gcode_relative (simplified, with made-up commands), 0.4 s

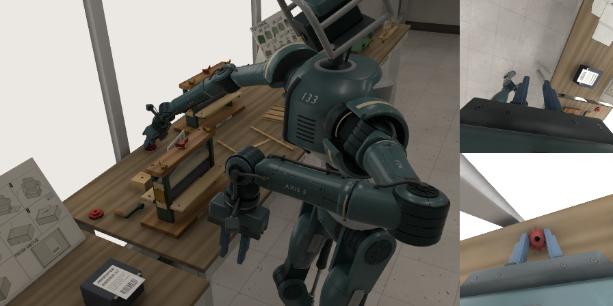R 479 -722 27, 38 -45 -81, -77 -64 0, 32. L 394 319 307, 17 0 -98, 75 -64 14, 28. Base. Camera 554 1038 986, -19 -84 -51, -96 26 -5

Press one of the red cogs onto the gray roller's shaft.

T1 G91 G1 X-0.3 Y0.3 Z0.2 A0.0 B0.0 C0.0 S1.5
